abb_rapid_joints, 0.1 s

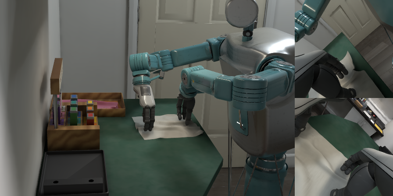R joints 94 2 -70 73 84 -74 -24, 546 102 824, 0 -7 -100, 0 100 -7, 50, tips 15 14 125, 21 79 126, 4 79 125. L joints 116 51 -101 132 99 -46 -12, 399 83 828, 0 -2 -100, -2 100 -2, 37, tips 15 -21 125, 21 -72 125, 4 -73 125. Torso joints 132. Base. Camera 853 1527 1416, -20 -93 -32, -98 20 4
T_ROB_R: MoveAbsJ [94.2,2.4,-69.6,73.4,83.9,-74.0,-24.1], vmax, fine, tool0;
T_ROB_R: g_MoveTo 50.1;
T_ROB_R: Set_thumb [15.2,14.3,124.6];
T_ROB_R: Set_index [20.9,79.3,125.6];
T_ROB_R: Set_middle [4.2,79.5,125.4];
T_ROB_L: MoveAbsJ [116.0,51.4,-100.6,132.2,98.6,-46.1,-12.2], vmax, fine, tool0;
T_ROB_L: g_MoveTo 36.8;
T_ROB_L: Set_thumb [15.2,-20.6,124.5];
T_ROB_L: Set_index [20.9,-72.1,125.5];
T_ROB_L: Set_middle [4.3,-72.8,125.3];
Set_torso [132.2];
Set_base [0.0,0.0,0.0];

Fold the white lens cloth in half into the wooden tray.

T_ROB_R: MoveAbsJ [94.1,1.8,-70.2,72.6,83.3,-74.1,-23.3], vmax, fine, tool0;
T_ROB_R: g_MoveTo 50.3;
T_ROB_R: Set_thumb [15.3,13.9,124.6];
T_ROB_R: Set_index [20.9,79.9,125.6];
T_ROB_R: Set_middle [4.2,79.9,125.3];
T_ROB_L: MoveAbsJ [115.1,51.3,-101.1,132.5,97.3,-45.5,-12.1], vmax, fine, tool0;
T_ROB_L: g_MoveTo 36.9;
T_ROB_L: Set_thumb [14.6,-21.1,124.5];
T_ROB_L: Set_index [20.9,-73.1,125.5];
T_ROB_L: Set_middle [4.3,-72.5,125.3];
Set_base [0.1,-0.1,0.0];
